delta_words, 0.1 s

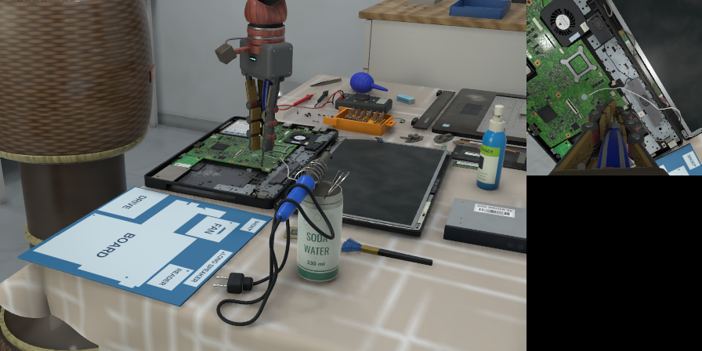R 5 394 1101, -1 100 0, 59 0 -81, 10. Base. Camera 457, 0 39 92, 100 -1 0

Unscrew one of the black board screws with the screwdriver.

R left 1 down 1 away 1 tipaway 1 ccw 21 close 9 B500500500
